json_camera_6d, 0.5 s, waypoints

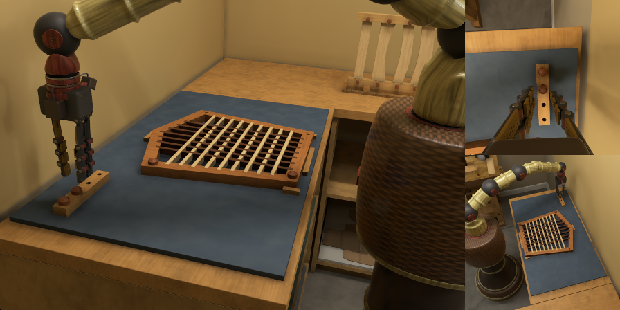R -334 28 956, -4 90 43, -96 -15 23, 33. Base. Camera 537, 4 -90 -42
{"arm": {"position": [-0.334, 0.028, 0.956], "rotation": [-0.271, 0.405, -0.874, -0.962, -0.147, 0.230], "gripper": 0.033}, "base": [0.000, 0.000, 0.000]}

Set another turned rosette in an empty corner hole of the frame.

{"arm": {"position": [-0.338, 0.063, 0.972], "rotation": [-0.270, 0.404, -0.874, -0.962, -0.149, 0.229], "gripper": 0.033}, "base": [0.000, 0.000, 0.000]}
